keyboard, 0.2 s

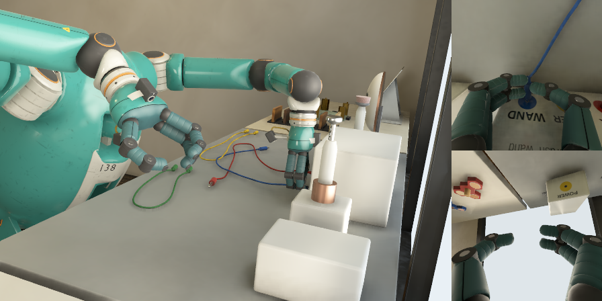R -51 186 609, 63 57 -53, 65 -1 76, 37, tips 0 -28 129, 12 27 130, -12 27 130. L 194 334 986, 4 99 -10, 39 7 92, 4, tips 0 13 130, 12 -7 132, -12 -9 132. Base. Camera 1189, 2 25 97, 100 -8 0

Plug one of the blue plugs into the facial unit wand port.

R> x1 L> d8 s3 x4 thumb 0 -1 -1 index 0 1 -1 middle 0 1 -1
